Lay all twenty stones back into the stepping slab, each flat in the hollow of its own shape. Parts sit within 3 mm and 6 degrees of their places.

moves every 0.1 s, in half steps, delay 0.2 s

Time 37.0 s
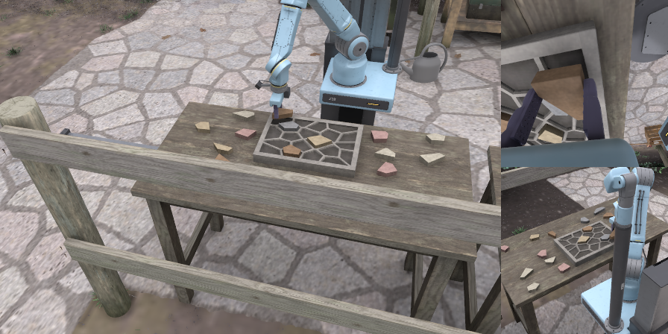C544 R513776624501600500527500596051e541661665

R497512499498500501500
R497526502
R498532501
R500528500
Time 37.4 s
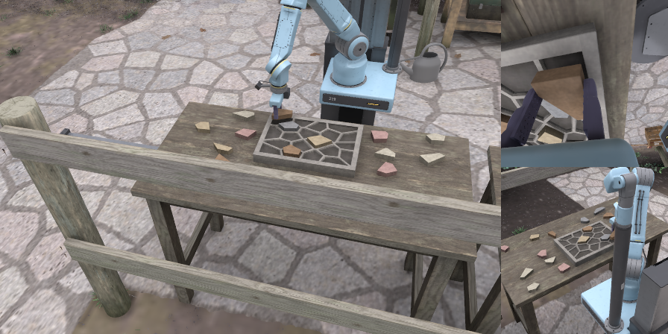C544 R512778624500600499527501596051e541662665

R500520500
R500514500
hold
hold
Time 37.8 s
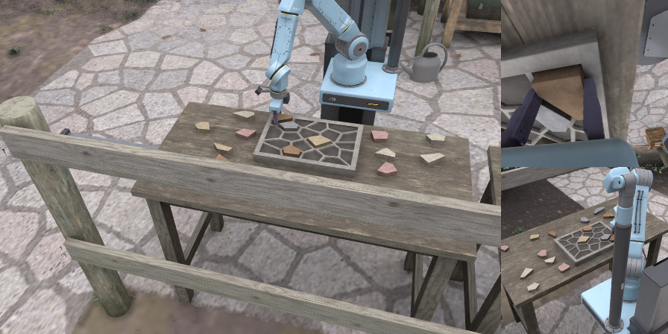C544 R512784624500600499527501596051e537665662

hold
R500500500500500500510
R500500500500500500503
hold
hold
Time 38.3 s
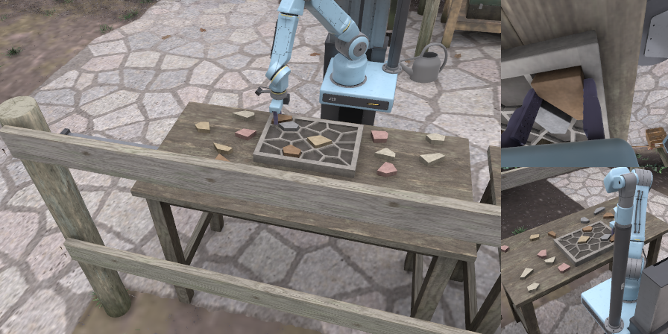C544 R512784624500600499527501596052e537665662

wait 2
R500480500
R496462505
R476468518500504500500
R450488529500510500500
